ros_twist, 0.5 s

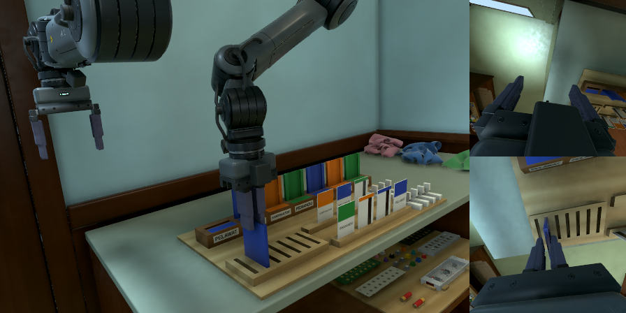R 254 37 106, 0 0 -100, 0 -100 0, 15. L 526 277 259, 0 0 -100, 0 -100 0, 94. Base. Camera -225 380 349, 82 -54 -20, -56 -82 -9

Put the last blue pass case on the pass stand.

right_twist: {linear: {x: -0.001, y: 0.000, z: -0.018}, angular: {x: 0.00, y: 0.00, z: 0.00}}
right_gripper: {position: 0.000}
left_twist: {linear: {x: 0.000, y: 0.000, z: 0.000}, angular: {x: 0.00, y: 0.00, z: 0.00}}
left_gripper: {position: 0.094}
cmd_vel: {linear: {x: 0.000, y: 0.000}, angular: {z: 0.000}}
